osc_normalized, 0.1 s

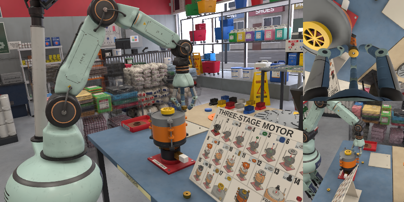R 463 -86 1041, -1 0 -100, 100 -5 -1, 33, tips 0 -24 147, 21 12 146, -21 13 147. Base. Camera -186 -898 1327, 50 83 -24, 85 -53 -8

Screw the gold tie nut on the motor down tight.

[0.000, 0.000, 0.000, 0.004, -0.007, 0.340, 0.54, 0.000, 0.000, 0.000, 0.000, 0.000, 0.000, 0.000, 0.000, 0.000, 0.000, 0.000, 0.000]
